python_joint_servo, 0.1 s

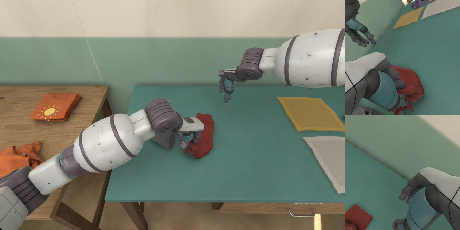R joints 123 46 -123 96 58 -44 70, 829 -250 948, 0 0 -100, 100 -1 0, 49, tips 21 23 153, 30 93 155, 5 93 154. L joints 63 29 -59 117 41 -73 19, 587 -73 883, -1 -1 -100, -64 77 0, 1, tips 20 -44 155, 28 -65 156, 6 -65 155. Torso joints 492. Base. Head 0 46. Camera 189 0 1459, 70 0 -72, 0 -100 0
right.servo_j([2.151, 0.802, -2.146, 1.667, 1.011, -0.773, 1.215])
right.gripper.move(0.049)
right.move_thumb(0.021, 0.023, 0.153)
right.move_index(0.030, 0.093, 0.155)
right.move_middle(0.005, 0.093, 0.154)
left.servo_j([1.093, 0.512, -1.027, 2.037, 0.720, -1.276, 0.333])
left.gripper.move(0.001)
left.move_thumb(0.020, -0.044, 0.155)
left.move_index(0.028, -0.065, 0.156)
left.move_middle(0.006, -0.065, 0.155)
torso.move(0.492)
base.move(0.000, 0.000, 0.000)
head.move(0.001, 0.798)

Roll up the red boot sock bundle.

right.servo_j([2.155, 0.806, -2.151, 1.664, 1.015, -0.767, 1.209])
right.gripper.move(0.050)
right.move_thumb(0.022, 0.023, 0.153)
right.move_middle(0.006, 0.093, 0.154)
left.servo_j([1.102, 0.479, -1.024, 2.029, 0.681, -1.313, 0.389])
left.gripper.move(0.000)
left.move_thumb(0.023, -0.069, 0.146)
left.move_index(0.029, -0.048, 0.149)
left.move_middle(0.007, -0.058, 0.152)
